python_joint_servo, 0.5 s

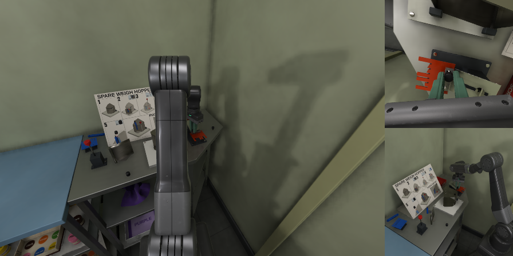R joints 11 41 70 0 69 50, 599 -172 80, 0 0 -100, 87 48 0, 17. Torso joints 423. Base. Camera -82 -19 601, 79 -17 -59, -21 -98 0
arm.servo_j([0.196, 0.712, 1.230, 0.004, 1.199, 0.868])
arm.gripper.move(0.017)
torso.move(0.423)
base.move(0.000, 0.000, 0.000)

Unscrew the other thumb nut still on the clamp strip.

arm.servo_j([0.196, 0.711, 1.231, 0.004, 1.194, -0.327])
arm.gripper.move(0.010)
